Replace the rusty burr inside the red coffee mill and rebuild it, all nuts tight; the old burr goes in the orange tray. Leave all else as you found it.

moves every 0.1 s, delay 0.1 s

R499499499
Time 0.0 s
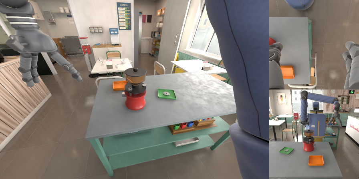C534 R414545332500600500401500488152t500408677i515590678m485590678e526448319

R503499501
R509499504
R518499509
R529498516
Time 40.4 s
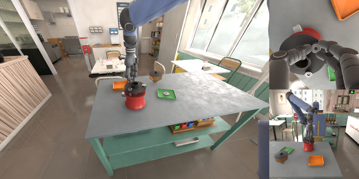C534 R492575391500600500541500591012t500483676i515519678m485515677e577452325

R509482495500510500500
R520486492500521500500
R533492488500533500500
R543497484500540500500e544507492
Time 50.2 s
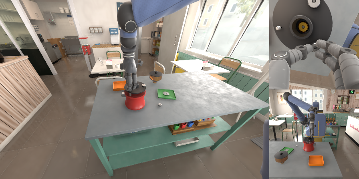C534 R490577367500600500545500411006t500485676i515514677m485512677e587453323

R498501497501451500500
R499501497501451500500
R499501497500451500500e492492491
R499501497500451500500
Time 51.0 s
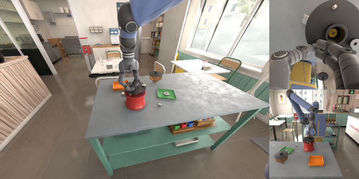C534 R490577366500600500592500538006t500485676i515515677m485513677e580444314

R500495497500473500500t500501500i500499500
R499491498500496500500t500499500i500501500m500501500e508505504
R499493499500521500500t500497500i500502500m500502500e514514515
R499497500500540500500m500503500
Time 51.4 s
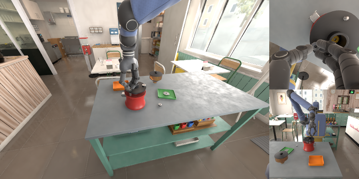C534 R490575366500600500580500560006t500485676i515515678m485513677e580443312

R499499500500548500500t500497500m500503500
R498499500500549499500i500501500m500503500e506511513
R499499500500548499500t500498501m500502501
R498499500500548500500e507511512
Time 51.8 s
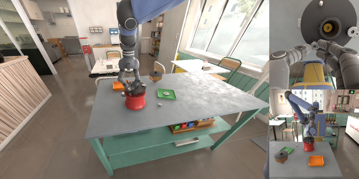C534 R490575366500600500600500492012t500482676i515517678m485516677e584448318

R500499500500548500500m500501501
R500499500500548500500i500501500e507511512
R500499500500548500500
R500499499500548500500e506511511
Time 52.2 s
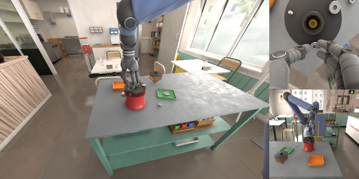C534 R490575367500600500568500427014t500481677i515517678m485517678e588453322

R500500499500548500500
R500499499500548500500e505511510
R501499499499548499500
R500498498499549500500e505511509
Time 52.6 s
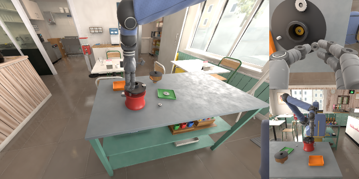C534 R491575367500600500500500400014t500481677i515518678m485517678e591458327

R500500498500547500500
R500499498500547499500e505510508
R500499498500546500500e503508506
R500499498500544500500e502503502
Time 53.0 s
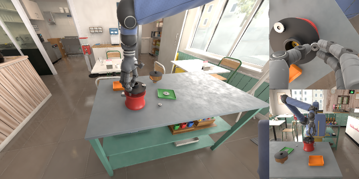C534 R491575367500600500433500425014t500481677i515518678m485517678e593462330

R500499498500544500500
R499499498500544500500e503507506
R499500498500545500500
R499498498500545500500e503509507
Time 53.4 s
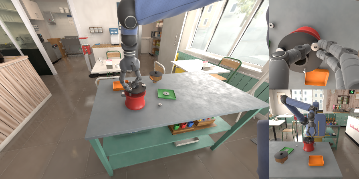C534 R491575366500600500401500484014t500481677i515518678m485517678e594464331

R499499498500547500500
R499499497500546500500e503510508
R499499497500546500500
R498499498500547500500e502509507
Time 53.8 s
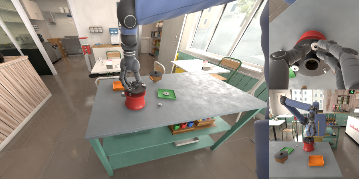C534 R491575366500600500411500545014t500481677i515518678m485517678e595467334

R498500498499543500500t500505500i500497500m500496500
R498504498500527500500i500496500e500504503
R499508499e499498499
R499505498t500503499m500497499e500499500
